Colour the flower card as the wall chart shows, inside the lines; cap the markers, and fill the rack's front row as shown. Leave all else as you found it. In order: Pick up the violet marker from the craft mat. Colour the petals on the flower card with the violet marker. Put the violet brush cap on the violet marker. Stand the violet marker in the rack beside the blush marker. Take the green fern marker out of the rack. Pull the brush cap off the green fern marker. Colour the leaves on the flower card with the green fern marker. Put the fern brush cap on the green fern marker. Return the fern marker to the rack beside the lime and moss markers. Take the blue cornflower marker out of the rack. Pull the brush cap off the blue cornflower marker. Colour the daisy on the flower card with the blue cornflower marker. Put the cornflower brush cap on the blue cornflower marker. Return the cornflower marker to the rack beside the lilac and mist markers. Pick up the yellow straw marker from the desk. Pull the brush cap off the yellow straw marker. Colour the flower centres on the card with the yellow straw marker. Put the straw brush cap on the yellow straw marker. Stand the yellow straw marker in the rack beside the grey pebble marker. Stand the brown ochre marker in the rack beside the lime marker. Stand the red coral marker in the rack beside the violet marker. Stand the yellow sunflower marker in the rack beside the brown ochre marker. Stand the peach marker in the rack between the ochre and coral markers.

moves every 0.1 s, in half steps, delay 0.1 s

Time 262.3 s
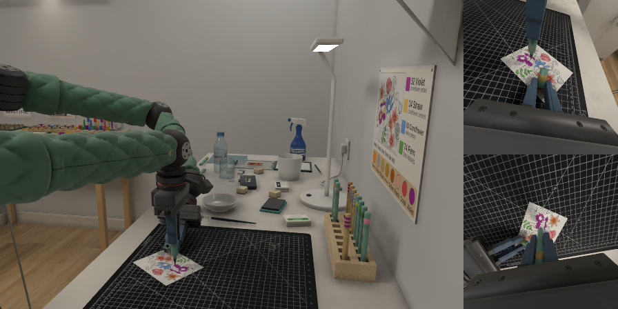C513 R466596439500600500484500401012e403524331 L461611455486555418401500517015e423542612

R497498497
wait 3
R499498499
R499500499
R499502499
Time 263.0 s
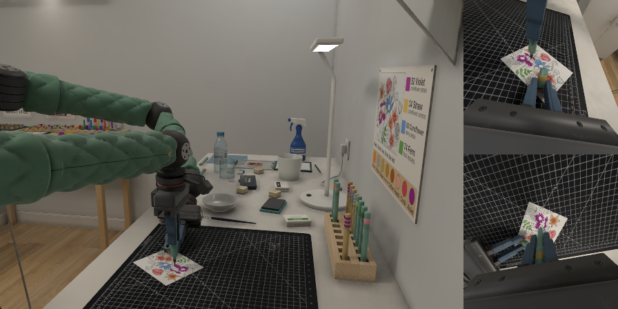C513 R466596439500600500484500401012e403524331 L461611455486555418401500517015e423542612

R499502499
R499502499
hold
hold
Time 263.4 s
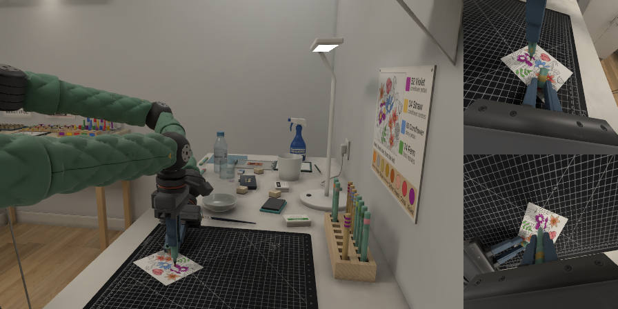C513 R466597439500600500484500401012e403524331 L461611455486555418401500517015e423542612

R497498500
hold
hold
hold
hold
R499500499
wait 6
R499498501
R497498503
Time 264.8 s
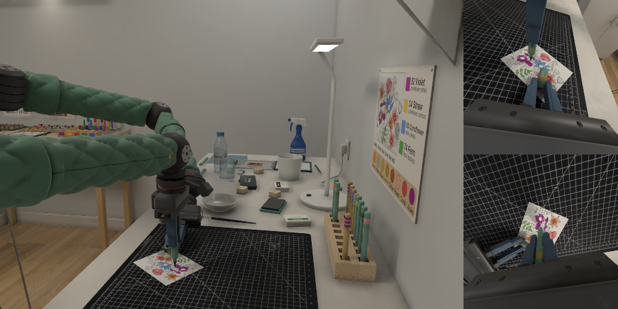C513 R466597439500600500484500401012e403525332 L461611455486555418401500517015e423542612

R494498503
R494498503
R496498501
R494498500
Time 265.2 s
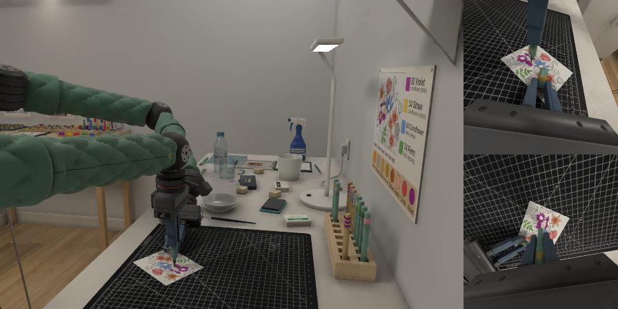C513 R466597440500600500484500401012e403525332 L461611455486555418401500517015e423542612

hold
R496498496
hold
R497498494
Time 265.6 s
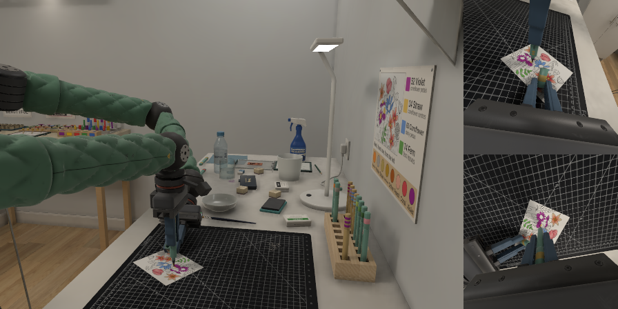C513 R465597440500600500484500401012e403525331 L461611455486555418401500517015e423542612

R497498494
R498498493
R500498494
R501498496
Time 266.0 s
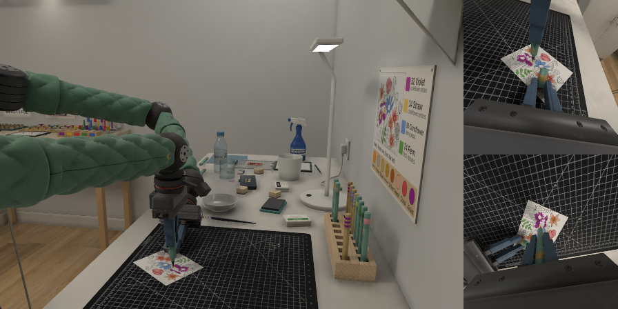C513 R465597439500600500484500401012e402525331 L461611455486555418401500517015e423542612

R503498497
Re507498510
R503498500
R501498501
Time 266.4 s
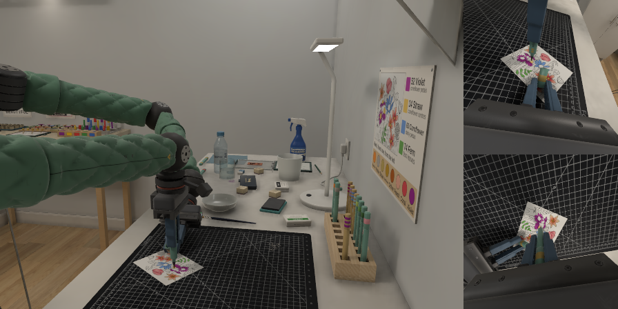C513 R466597439500600500483500401012e403524331 L461611455486555418401500517015e423542612

R499498501
hold
R499498499
hold
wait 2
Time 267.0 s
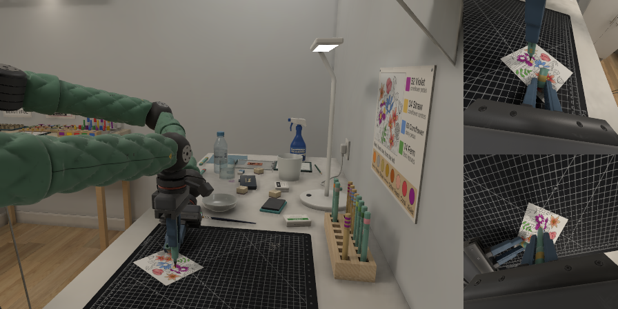C513 R467597439500600500484500401012e403524331 L461611455486555418401500517015e423542612

R499496499
R501494499
R514492494
R527494490
R522498491
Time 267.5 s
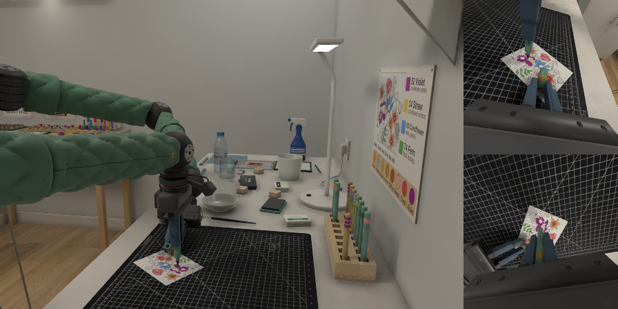C513 R470597438500600500484500401012e404523332 L461611455486555418401500517015e423542612

R511500494
R504500499
R501502499
hold
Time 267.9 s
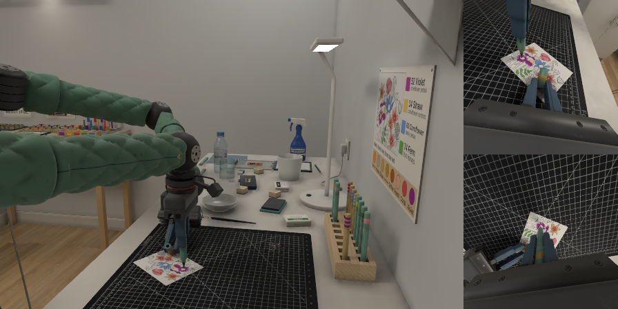C513 R472597438500600500484500401012e404524332 L461611455486555418401500517015e423542612

R497498500
R494500500
R492500500
R492498500
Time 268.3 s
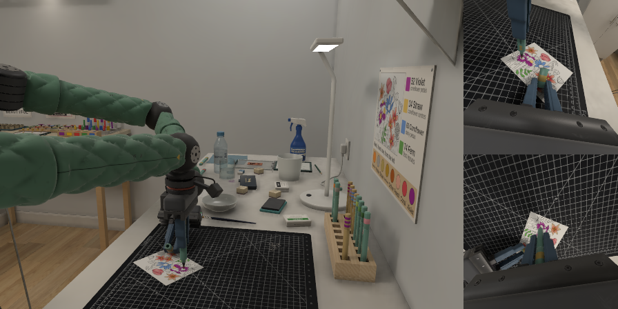C513 R472597438500600500483500401012e404524333 L461611455486555418401500517015e423542612

R493498499
R496500496
R499498496
R501498496
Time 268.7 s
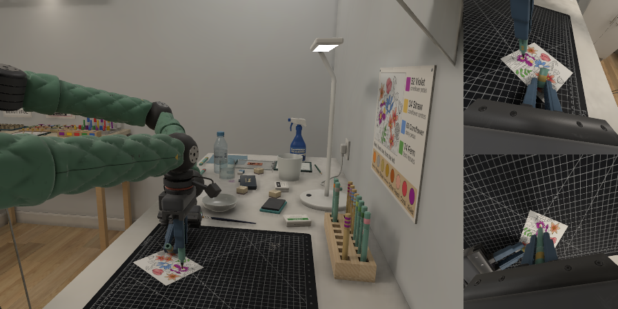C513 R471597438500600500484500401012e404524332 L461611455486555418401500517015e423542612

R503498497
R504498499
R503498500
R500496500
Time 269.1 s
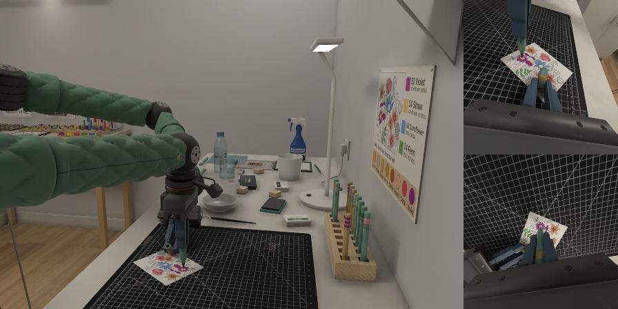C513 R472597438500600500484500401012e404524332 L461611455486555418401500517015e423542612

R500494500
hold
R497494500
hold
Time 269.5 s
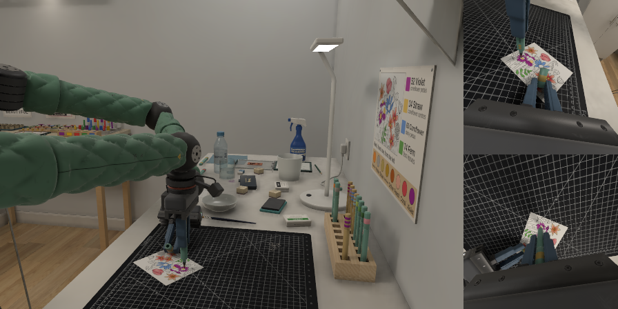C513 R472597438500600500484500401012e404524333 L461611455486555418401500517015e423542612

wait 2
R497498497
R497500497
R499502499
R499502501
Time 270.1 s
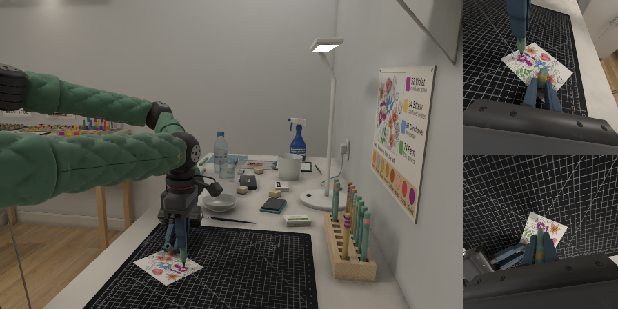C513 R472597438500600500484500401012e404524332 L461611455486555418401500517015e423542612

R494500500
R489500500
R491500497
R496498496
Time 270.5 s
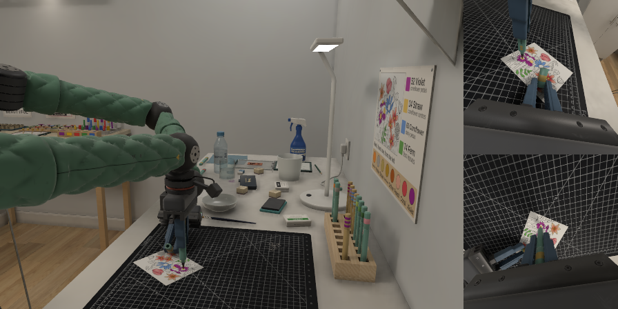C513 R471597438500600500483500401012e404524332 L461611455486555418401500517015e423542612

R500500494
R503500497
R504498499
R504498501
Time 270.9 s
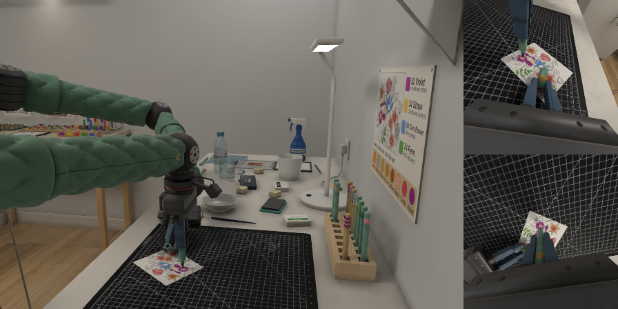C513 R471597437500600500484500401012e404525332 L461611455486555418401500517015e423542612

R503500503
hold
R499498501
R496498501
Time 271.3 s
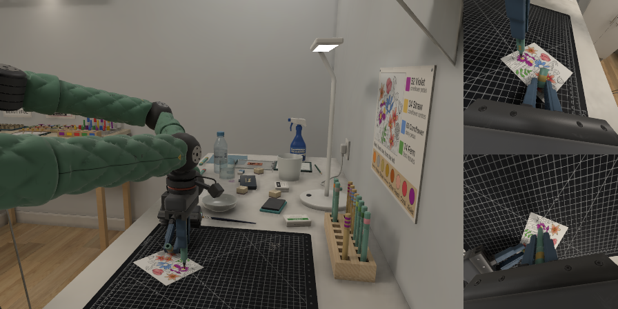C513 R472597438500600500484500401012e404525333 L461611455486555418401500517015e423542612

R493500502e506500508
R490500502
R490500499
R491498497
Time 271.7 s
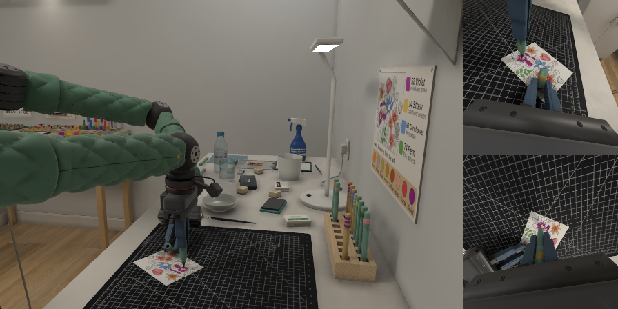C513 R471597438501600500484500401012e404523333 L461611455486555418401500517015e423542612

R493500496
hold
R497500494
R497500492
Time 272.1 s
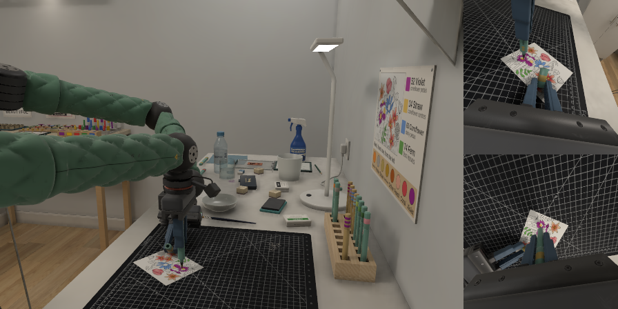C513 R471597438500600500484500401012e404524332 L461611455486555418401500517015e423542612

R498498493
R500498494
R503500494
R504500496
